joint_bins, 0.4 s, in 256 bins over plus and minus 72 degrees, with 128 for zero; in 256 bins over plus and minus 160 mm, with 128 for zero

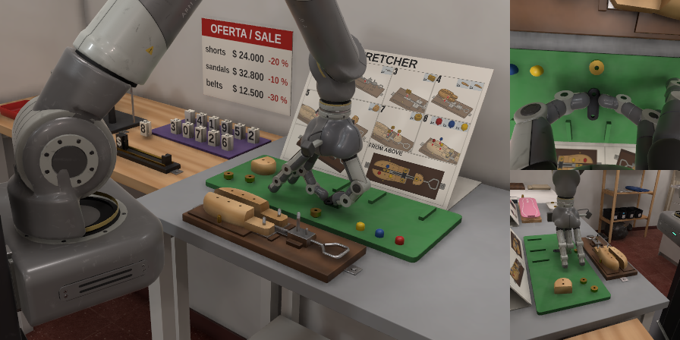R joints 12 34 22 107 -31 49 -98, 582 53 30, 0 0 -100, -26 96 0, 12, tips 0 -20 158, 30 116 164, 0 15 160, -30 114 165. Torso joints 744. Camera -159 -745 547, 53 75 -39, 82 -57 1

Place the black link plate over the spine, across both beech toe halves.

124 118 122 132 137 133 159 0 128 130 127 128 122 132 128 126 127 128 120 132 128
